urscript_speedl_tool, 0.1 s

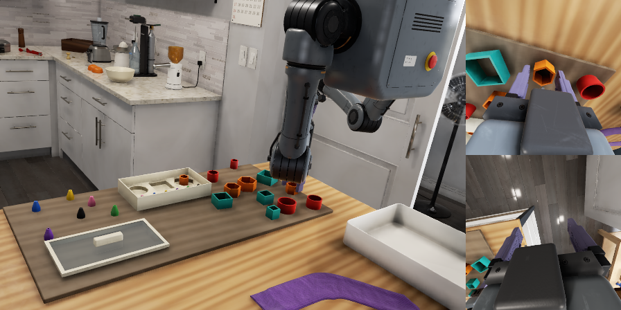R 349 424 1754, -9 98 19, 79 -5 61, 94. L 273 566 1327, 0 100 0, 66 0 -75, 53. Base. Camera 608, 4 34 94, 99 -11 0

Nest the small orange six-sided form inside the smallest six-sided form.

speedl(in_tool([0.000, 0.000, 0.000, 0.00, 0.00, 0.00]), a=5) # right
rq_move(0) # right
speedl(in_tool([0.000, 0.000, 0.000, 0.00, 0.00, 0.00]), a=5) # left
rq_move(161) # left
set_base([0.000, 0.000, 0.00])
